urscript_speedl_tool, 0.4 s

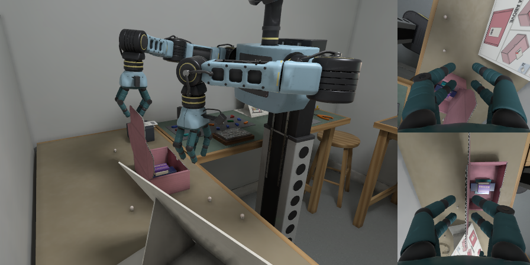R -214 252 816, -8 100 -4, 89 9 45, 27, tips 19 -22 131, 19 22 131, -19 22 131, -19 -22 131. L -11 311 630, 0 100 0, -55 0 -84, 28, tips 19 22 132, 19 -22 131, -19 -22 131, -19 22 131. Base. Camera 521, 0 37 93, 100 -1 0

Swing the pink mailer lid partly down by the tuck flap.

speedl(in_tool([0.000, 0.000, 0.000, 0.00, 0.00, 0.00]), a=5) # right
rq_move(217) # right
set_thumb([0.000, 0.015, 0.000]) # right
set_index([0.000, -0.014, 0.000]) # right
set_middle([0.000, -0.011, 0.000]) # right
set_ring([0.000, 0.011, 0.000]) # right
speedl(in_tool([0.000, 0.000, 0.000, 0.00, 0.00, 0.00]), a=5) # left
rq_move(190) # left
set_thumb([0.000, 0.000, 0.000]) # left
set_index([0.000, 0.000, 0.000]) # left
set_middle([0.000, 0.000, 0.000]) # left
set_ring([0.000, 0.000, 0.000]) # left
set_base([0.000, 0.000, 0.000])
